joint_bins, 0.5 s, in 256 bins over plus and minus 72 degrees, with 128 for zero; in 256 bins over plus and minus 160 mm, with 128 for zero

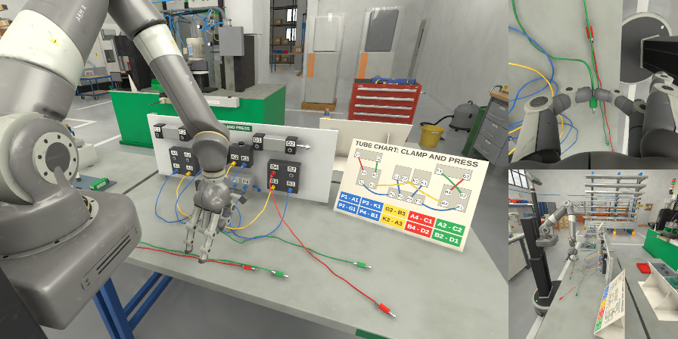R joints -11 43 -38 136 -102 -31 -63, 375 -146 900, -2 1 -100, -96 29 3, 2, tips 0 -14 158, 30 108 171, 0 11 161, -30 94 176. Torso joints 875. Base. Camera -166 -378 1392, 87 19 -45, 21 -98 -2

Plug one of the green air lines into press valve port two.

138 134 109 107 118 101 194 0 128 128 128 128 128 128 128 128 128 128 128 128 128 128 128 128
